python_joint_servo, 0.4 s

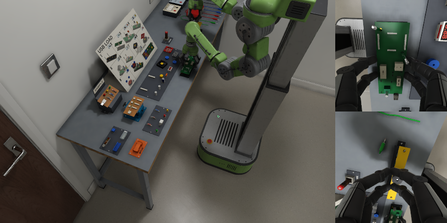R joints 13 -24 86 48 124 143 -82, 468 -287 985, 0 0 -100, -97 -22 0, 0, tips 18 -7 146, 18 6 146, -18 6 146, -18 -7 146. L joints -31 -19 50 77 128 137 -21, 394 10 884, 0 1 -100, 100 0 0, 55, tips 18 35 147, 18 -35 146, -18 -35 146, -18 35 146. Torso joints 778. Base. Camera 75 1136 1997, 22 -54 -81, -93 -38 -1
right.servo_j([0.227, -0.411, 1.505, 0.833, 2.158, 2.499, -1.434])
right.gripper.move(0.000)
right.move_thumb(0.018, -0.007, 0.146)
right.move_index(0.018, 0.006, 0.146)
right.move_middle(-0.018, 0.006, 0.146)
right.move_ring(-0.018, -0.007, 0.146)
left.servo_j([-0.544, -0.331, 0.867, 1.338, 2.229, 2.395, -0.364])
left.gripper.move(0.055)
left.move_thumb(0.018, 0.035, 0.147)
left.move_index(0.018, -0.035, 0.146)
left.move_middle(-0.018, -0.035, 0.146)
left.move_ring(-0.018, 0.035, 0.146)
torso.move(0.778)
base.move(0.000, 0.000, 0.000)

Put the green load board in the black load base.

right.move_thumb(0.018, -0.004, 0.145)
right.move_index(0.018, 0.003, 0.145)
right.move_middle(-0.018, 0.002, 0.144)
right.move_ring(-0.018, -0.005, 0.144)
left.servo_j([-0.544, -0.321, 0.828, 1.345, 2.261, 2.348, -0.331])
left.gripper.move(0.057)
left.move_thumb(0.018, 0.037, 0.147)
left.move_index(0.018, -0.037, 0.147)
left.move_middle(-0.018, -0.036, 0.147)
left.move_ring(-0.018, 0.037, 0.147)
